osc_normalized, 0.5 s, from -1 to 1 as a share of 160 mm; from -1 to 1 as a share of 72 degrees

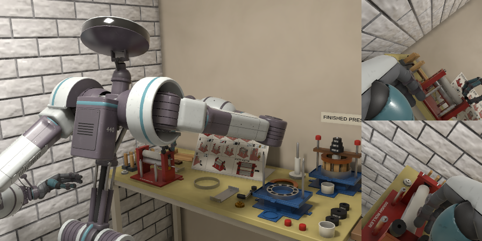R 507 83 182, 1 -1 -100, 18 98 -1, 30, tips 21 32 153, 34 82 155, 9 83 154. L 134 370 82, 46 -89 -4, -89 -46 -4, 60, tips 21 -18 153, 30 -98 155, 6 -98 154. Base. Camera -933 -864 675, 84 51 -20, 51 -86 -5

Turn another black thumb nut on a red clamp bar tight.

[0.035, -0.031, 0.000, 0.000, 0.000, 0.000, 0.51, -0.005, -0.006, -0.001, 0.000, 0.000, 0.000, 0.000, 0.000, 0.000, 0.000, 0.000, 0.000, 0.000, 0.000, 0.000, 0.00, 0.000, 0.000, 0.000, 0.000, 0.000, 0.000, 0.000, 0.000, 0.000, 0.000, 0.000, 0.000]
